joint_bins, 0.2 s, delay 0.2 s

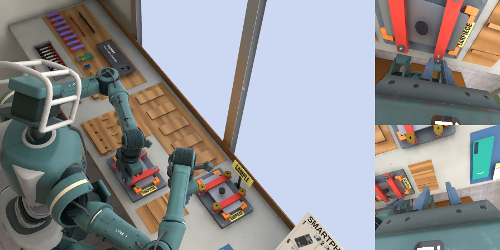R joints 122 73 -103 122 -73 100 -130, 353 -311 173, 0 -1 -100, -1 -100 1, 40. L joints 86 -1 -88 104 96 -90 106, 266 -91 58, -16 0 -99, 1 -100 0, 19. Torso joints 367. Base. Camera -154 -991 1545, 39 51 -77, 84 -55 5

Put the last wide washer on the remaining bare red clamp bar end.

128 128 128 128 128 128 128 94 127 128 127 127 126 129 127 30 128 128 128 128
